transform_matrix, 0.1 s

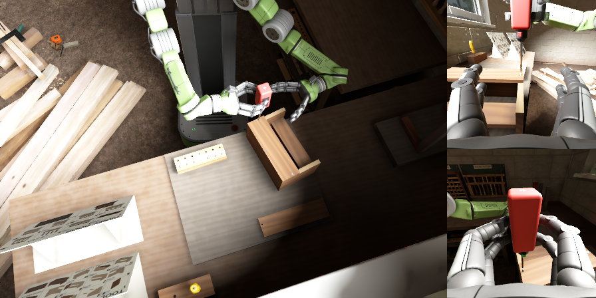R 455 200 1137, -20 97 -15, 98 20 1, 35, tips 18 -22 144, 18 28 147, -18 28 147, -18 -22 144. L 409 299 1012, 44 -90 -3, -90 -44 0, 126, tips 18 74 147, 18 -74 147, -18 -74 147, -18 74 147. Base. Camera 1091 74 2208, -38 -1 -92, 2 100 -2
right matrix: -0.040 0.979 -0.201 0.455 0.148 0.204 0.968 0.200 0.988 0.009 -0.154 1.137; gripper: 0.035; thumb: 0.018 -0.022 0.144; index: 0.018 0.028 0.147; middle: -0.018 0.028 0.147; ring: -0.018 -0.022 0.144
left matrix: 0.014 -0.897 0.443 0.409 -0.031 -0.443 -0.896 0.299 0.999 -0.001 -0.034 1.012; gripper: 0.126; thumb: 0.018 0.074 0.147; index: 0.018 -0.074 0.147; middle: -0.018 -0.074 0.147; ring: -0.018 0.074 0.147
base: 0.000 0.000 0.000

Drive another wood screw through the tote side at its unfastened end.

right matrix: -0.040 0.980 -0.196 0.454 0.152 0.200 0.968 0.199 0.988 0.009 -0.157 1.127; gripper: 0.020; thumb: 0.019 0.014 0.124; index: 0.019 -0.027 0.112; middle: -0.017 -0.026 0.113; ring: -0.017 0.026 0.112
left matrix: 0.014 -0.897 0.443 0.409 -0.031 -0.443 -0.896 0.299 0.999 -0.001 -0.034 1.011; thumb: 0.018 0.073 0.147
